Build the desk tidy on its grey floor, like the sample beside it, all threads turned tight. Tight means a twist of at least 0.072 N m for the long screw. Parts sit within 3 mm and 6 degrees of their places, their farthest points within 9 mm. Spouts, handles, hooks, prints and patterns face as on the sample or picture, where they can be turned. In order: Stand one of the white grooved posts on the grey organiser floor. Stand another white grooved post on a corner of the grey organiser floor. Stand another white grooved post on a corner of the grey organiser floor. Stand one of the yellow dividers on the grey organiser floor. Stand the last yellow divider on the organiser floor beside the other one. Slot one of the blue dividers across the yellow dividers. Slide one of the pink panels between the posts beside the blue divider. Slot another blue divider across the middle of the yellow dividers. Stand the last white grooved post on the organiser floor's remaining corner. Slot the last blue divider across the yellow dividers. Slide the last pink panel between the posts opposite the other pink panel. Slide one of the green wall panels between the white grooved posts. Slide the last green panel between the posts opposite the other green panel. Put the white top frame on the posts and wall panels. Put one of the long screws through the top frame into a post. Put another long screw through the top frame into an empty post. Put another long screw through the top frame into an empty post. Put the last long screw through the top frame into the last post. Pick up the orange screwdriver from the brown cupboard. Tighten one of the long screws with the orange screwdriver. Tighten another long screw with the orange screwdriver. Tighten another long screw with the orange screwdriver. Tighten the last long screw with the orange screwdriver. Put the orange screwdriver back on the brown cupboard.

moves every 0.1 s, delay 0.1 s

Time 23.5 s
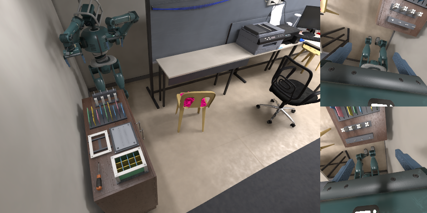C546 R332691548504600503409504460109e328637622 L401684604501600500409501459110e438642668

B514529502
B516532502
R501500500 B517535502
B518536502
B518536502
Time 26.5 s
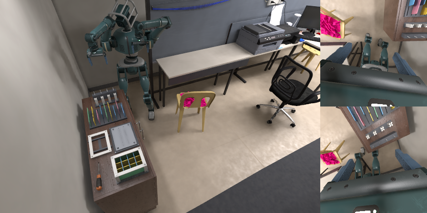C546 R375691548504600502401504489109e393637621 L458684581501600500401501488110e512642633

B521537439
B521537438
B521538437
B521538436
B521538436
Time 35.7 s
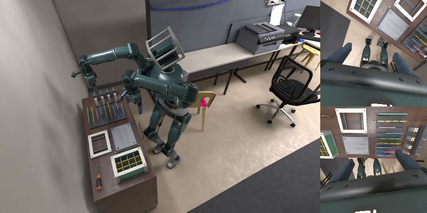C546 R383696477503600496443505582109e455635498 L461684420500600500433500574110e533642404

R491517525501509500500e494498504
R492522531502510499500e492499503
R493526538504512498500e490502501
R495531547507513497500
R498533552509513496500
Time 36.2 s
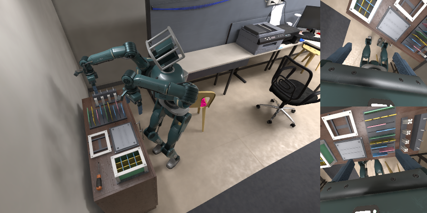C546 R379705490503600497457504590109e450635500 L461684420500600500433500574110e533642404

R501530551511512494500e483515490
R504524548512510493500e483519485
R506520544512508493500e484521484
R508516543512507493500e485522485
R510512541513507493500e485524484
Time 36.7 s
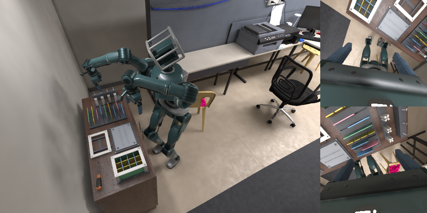C546 R380722519516598515479488597109e441643495 L461684420500600500433500574110e533642404

R511509539513507493500e486526484
R512506538514506493500e486528484
R514502537514506492500e487531485
R515499536514507492500e488533485
R516496534514507493500e489535486
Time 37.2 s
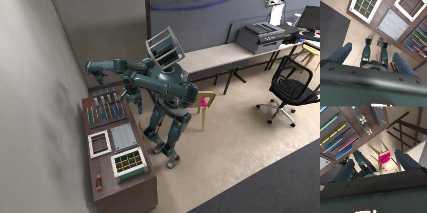C546 R386726540532588535487467594109e434657487 L461684420500600500433500574110e533642404

R516493531515507494500e490536487
R517490528515506494500e492537488
R517487526516506494500e493540489
R516485523517505494500e494542491
R514483519517504494500e495544493
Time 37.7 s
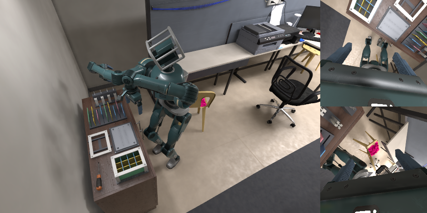C546 R395722557548571552493444582109e428676480 L461684420500600500433501574110e533642404

R513481517518503494500e498545494
R511479515520502494500e498545497
R509478512521501494500e501547499
R507476508523500493500e502548502
R506474504524499493500e505548504
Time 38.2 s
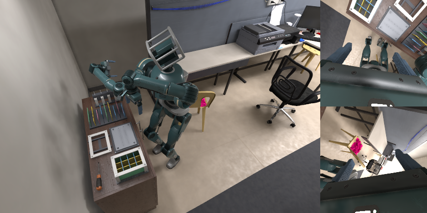C546 R402711566557543570489420558109e427700478 L461684420501600500433501574110e533642404

R504473500524498492500e508548506
R502473495525497492500e510548509
R500475490525496491500e513549512
R499476484525496491500e516549515
R499478478525495491500e518547517
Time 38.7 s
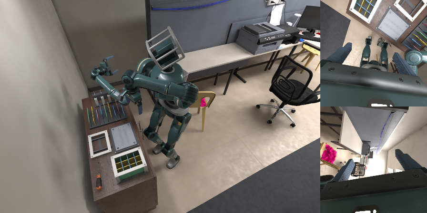C546 R404698565557504582476405521109e432726482 L461684420501600500433501574110e533642404

R498481472525494490500e521545519
R497483466524494488500e523543522
R494483460523494484500e523541527
R490481457519497477500e519536529
R486479459514501472500e512528528
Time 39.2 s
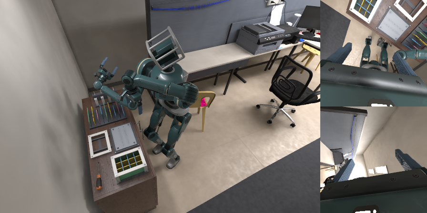C546 R401686547541451577454416471109e444750493 L461684420501600500433501574110e533642404

R485478464509506472500e503519523
R486478468507509473500e497512519
R486478470507511474500e495508516
R487479470508514475500e493506514
R488479470509516476500e491505514
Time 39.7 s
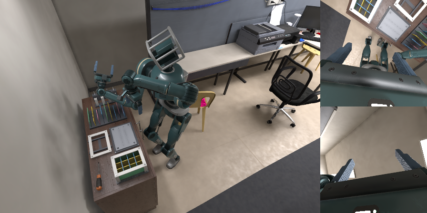C546 R394675528516424563417455467109e446760504 L461684420501600500433501574110e533642404

R489480468510517477500e490504514
R491481465511518478500e490503513
R493482462514519480500e489503513
R494482459516519482500e488502514
R495481455519519484500e485500514
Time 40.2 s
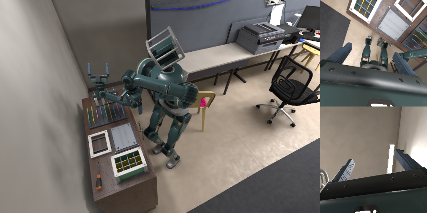C546 R388665509500410544400497494109e440761511 L461684420501600500433501574110e533642404

R497477447523519486500e481497515
R500472436529516490500e473492516
R505467428534511496500e466485516
R510466429534503501500e461479515
R514469435533496503500e460474514
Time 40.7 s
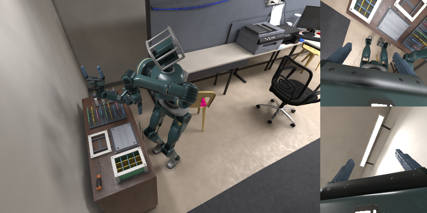C546 R386652478488401502405512529109e428758518 L461684420501600500433501574110e533642404

R516475442533492503500e462471514
R517481448532491502500e464467515
R518488453532491502500e466465516
R517496458532492501500e468463517
R513505465532496500500e471463519
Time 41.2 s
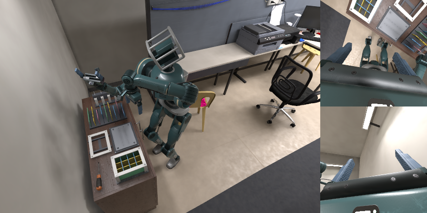C546 R393640448494416446402494519109e409742525 L461684420500600500433501574110e533642404

R510514471533499501500e474462522
R504524477534502502500
R498534484535506503500
R489545493536510506500
R480555503536513509500
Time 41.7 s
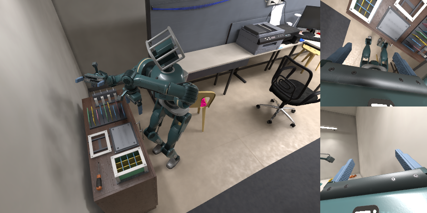C546 R396650433492462408402485514109e396722537 L461684420501600500433500574110e533642404

R472561514536515512500e494466539
R467563524535514513500e498468541
R464562534534512513500e502472541
R463562542533511513500e505479540
R465558548531509511500e508482538
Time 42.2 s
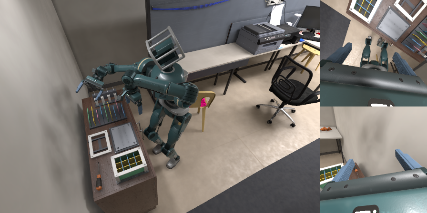C546 R381681443469522407412455519109e394705559 L461684420501600500433501574110e533642404

R468556554530508508500e511485537
R472551558529506506500e513486536
R476550562528505504500e514488535
R481546563526505501500e515493532
R487543564524504499500e517496530
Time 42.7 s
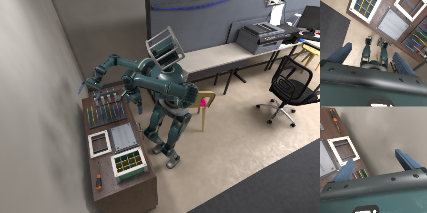C546 R367708470454558433421439502109e401697579 L461683420500600500433500574110e533642404

R493540563522503497500e518496528
R498537562521502495500
R502535560519502493500
R507532556517501492500
R511529552515501491500e519502520
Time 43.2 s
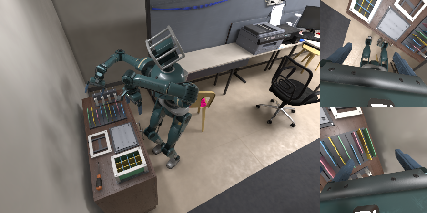C546 R363731508456584468416449481109e412696594 L461684420501600500433501574110e533641404

R514527548513500491500e518506517 Le500504501
R516525544512499490500e518506516
R518521539510499490500e517505514 Le500500499
R520521536509499490500e517505512
R519518531507499491500e516506511
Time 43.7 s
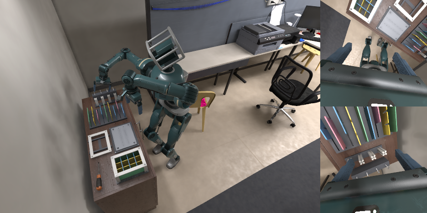C546 R371745531471595487409469472109e422698604 L461684420500600500433500574110e533642404

R519517528506499491500e515506510
R519514524505499491500e513506508
R518512520504498492500
R516511517503498493500
R515510514502499493500e510504506
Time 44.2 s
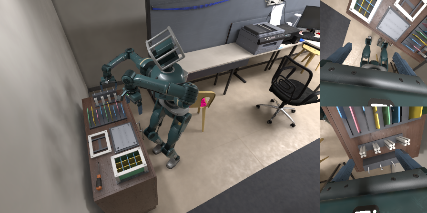C546 R383754547489599497406489466109e430701610 L461684420501600500433500574110e533642404

R513507511502499494500e507504504
R510505509502499495500e506503504
R508504507501499496500e505502503
R506503504e504502502
R503502502e502503500
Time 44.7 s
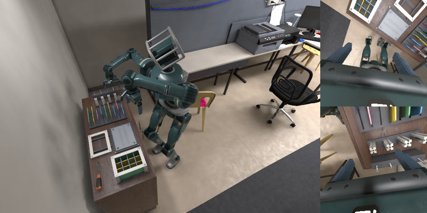C546 R390758552500600500407500464109e434702612 L461684420501600500433501574110e533642404

R501501501e501501500
R500500501500500500500
R500500500
hold
hold
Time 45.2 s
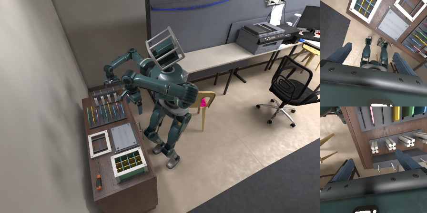C546 R391759553501600500407500464109e435703612 L461684420501600500433501574110e533642404

hold
R499505501500501500460 L504504497500500500460
R498510502500501500460 L510510493500500500460
R498518502500501500460 L519519487500500500460
R498523502500501501460 L527526482500500500460e529512485
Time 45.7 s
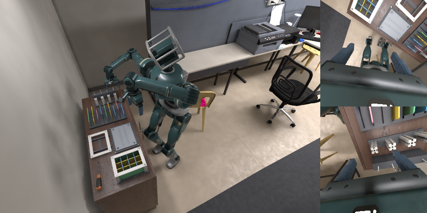C546 R390762553500600500406500465093e435702612 L464687418501600500433501574094e535643402

R499520501500501501460 L531531479500500500460e534516485
R499513500500500500460 L533532478500500500463e535520485
R500507500500500500466 L533532478e535523485
L533532477e536525487
L534533477e536527490
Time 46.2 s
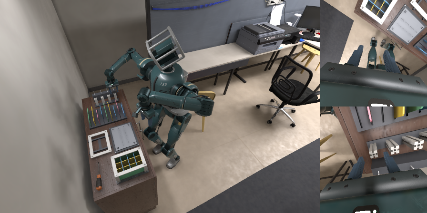C546 R389770554500600500406500466048e434702612 L481703407500600500433500574049e553653394

L534533477
L533532478
L533532478
L532532478
L529529480
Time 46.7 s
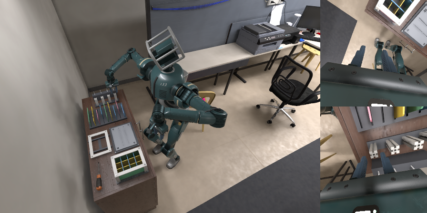C546 R389770554500600500406500466036e434702612 L499721394500600500433500574044e572670390

L521521486
L514513491
L506506496
L502501499
hold
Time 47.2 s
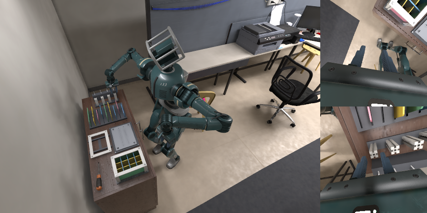C546 R389770554500600500406500466036e434702612 L507730389501600500433500575044e582681390

hold
R500504500
R499509500
R499515500
R500519500
R500517500
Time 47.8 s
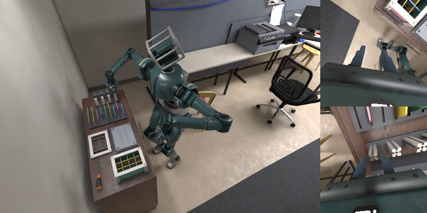C546 R389774554500600500406500466036e433701611 L507729389501600500433500575044e582681391

R500512500
R500506500
hold
hold
R500499500500500500464
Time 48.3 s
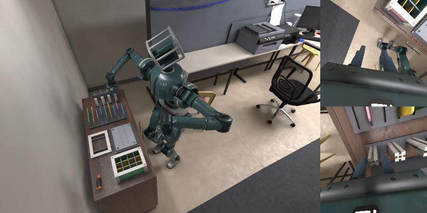C546 R389779554500600500406500466036e431701610 L507729389501600500433500575044e582681391

hold
R500500500
hold
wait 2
R500499500
R500493500e504505502
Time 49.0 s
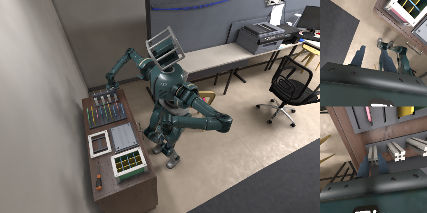C546 R389779554499600500406500466022e431701610 L507729389501600500433500575044e582681391

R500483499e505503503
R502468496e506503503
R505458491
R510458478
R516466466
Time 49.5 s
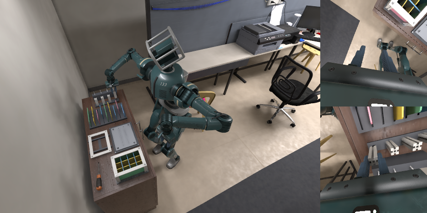C546 R390766552499600500406499466022e434702611 L507729389501600500433500575044e582681390

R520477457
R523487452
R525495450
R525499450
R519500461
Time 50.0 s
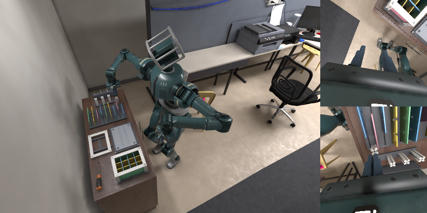C546 R400755528500600500406500466000e417698600 L507729389501600500433500574044e582681390

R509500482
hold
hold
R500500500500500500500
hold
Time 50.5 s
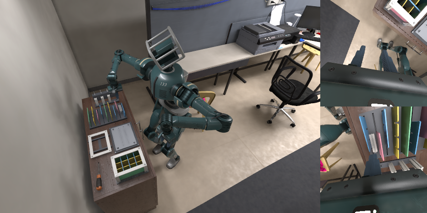C546 R405755518500600500406500466000e410696592 L507729389501600500433500575044e582681391

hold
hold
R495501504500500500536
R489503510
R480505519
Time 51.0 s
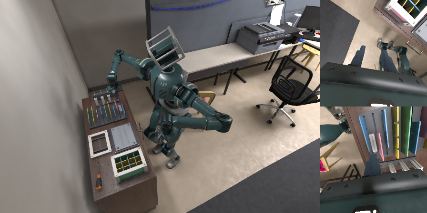C546 R404755518500600500406500466000e410696592 L507729389501600500433500575044e582681390

R473506526
R467508531
R465509533
R464510534
R465512533
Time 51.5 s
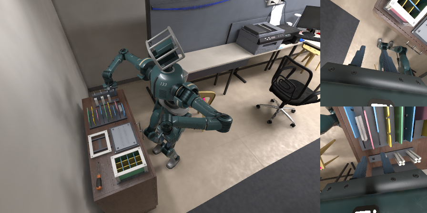C546 R390759533500600500406500466036e419698601 L507729389501600500433500574044e582681390

R468516530
R474520525
R484519515
R493516506
R498508501
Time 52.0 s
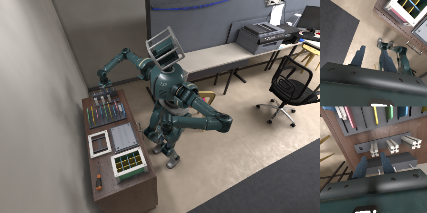C546 R376767548500600500406500466036e422698604 L507729389501600500433500574044e582681390

hold
hold
hold
hold
R500504499
R500509499499500500500
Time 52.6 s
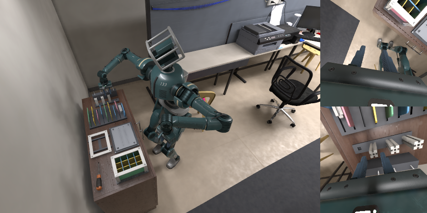C546 R375769549499600501406500466036e422698604 L507729389501600500433500575044e582681390

R500516499
R501519500
R501517500
R500512500
hold
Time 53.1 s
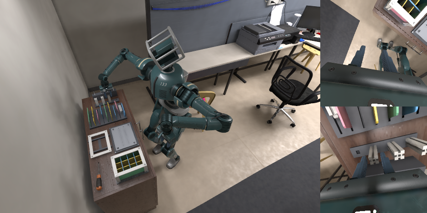C546 R375778549499600500406499466036e420698603 L507729389501600500433500575044e582681390

hold
hold
R500500500500500501464
hold
hold
hold
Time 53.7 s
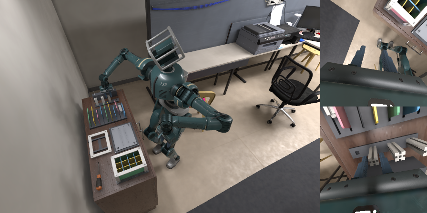C546 R375778549498600500406498466027e420698602 L507729389501600500433500575044e582681390

hold
hold
R500496500
R500490500
R500478498
R502465496e506502504
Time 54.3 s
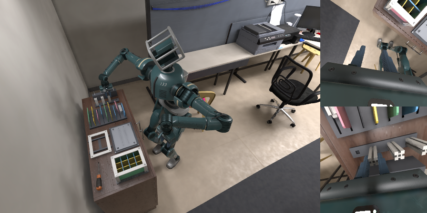C546 R375777549498600500406498466022e420698603 L507729389501600500433500575044e582681390

R508459489e504502502
R515461478e496500496
R520469468e488498490
R525480461
R527489457500500499500
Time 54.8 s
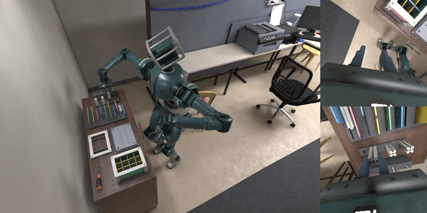C546 R381758539498600499406498466022e420698602 L507729389501600500433500575044e582681391

R528495456
R528498456
R529500455e474492465
R529500455e475490462
R528500455
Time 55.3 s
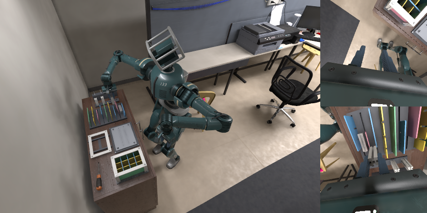C546 R395755514499600500406499466022e406695588 L507729389501600500433500575044e582681390

R528500456
R528500456
R528500456
R528500455
R528499455e492493445
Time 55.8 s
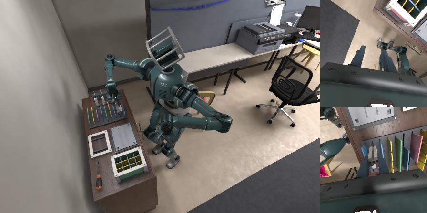C546 R408755492500600499406499466022e395692562 L507729389501600500433500575044e582681391

R528500456e497493444
R528500456
R529500456
R528499456
R528499456
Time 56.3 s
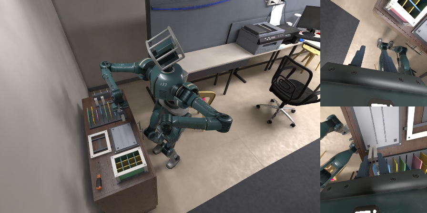C546 R424755465500600499406500466022e393690532 L507730389501600500433500574044e582681391

R528501456e517498450
R528503456
R527508457
R526516458
R521526465
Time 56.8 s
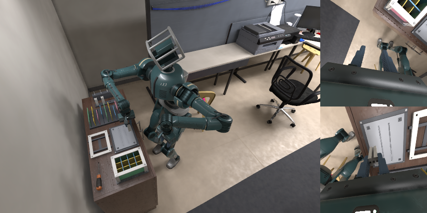C546 R439756440500600499406500466022e402691505 L507729389501600500433500575044e582681390

R515535476
R508535487e512518485
R503527495e505512495
R500515499
R499506500
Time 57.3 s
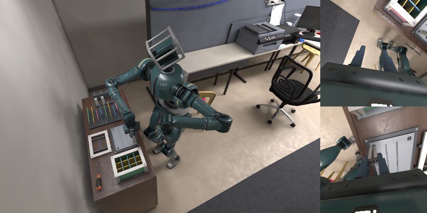C546 R446772429500600499406500466022e411700493 L507729389501600500433500575044e582681391

hold
hold
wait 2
R500500500
R500502500
R499503500
